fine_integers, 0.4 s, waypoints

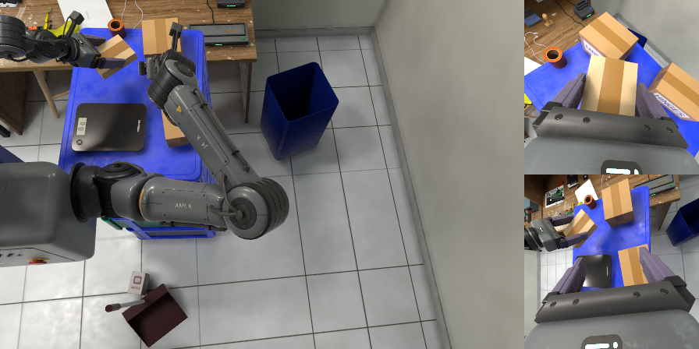R 370 -329 1312, 58 26 -77, 10 -96 -24, 94. L 518 -154 1191, 44 -57 -70, -79 -61 0, 88. Base. Camera -228 -476 2149, 33 -9 -94, -9 -99 7
37009,-32911,131176,-27306,-316,-8998,9400,51795,-15429,119100,23465,-11538,9897,8809,0,0,0

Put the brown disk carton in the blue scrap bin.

37143,-33104,131289,-27318,-317,-9019,9400,51985,-15583,119278,23453,-11611,9795,7830,4007,-4301,-1130
